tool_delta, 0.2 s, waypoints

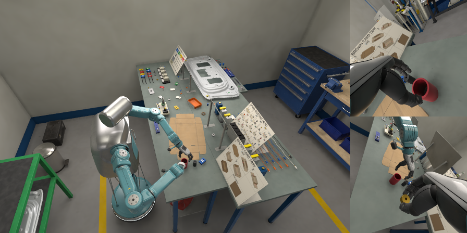R 35 1218 711, -1 100 0, 41 0 91, 18, tips 15 29 124, 24 63 125, 6 62 125. L 83 1349 926, 1 100 0, -92 1 39, 67, tips 15 -6 125, 24 -88 126, 6 -88 126. Base. Camera 1466, 0 69 73, 100 0 0

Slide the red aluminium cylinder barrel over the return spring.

R500500500500500500485t501508498i499496499m500497499 L500500500500500500499t500500500i500500500m500500500 B500500500
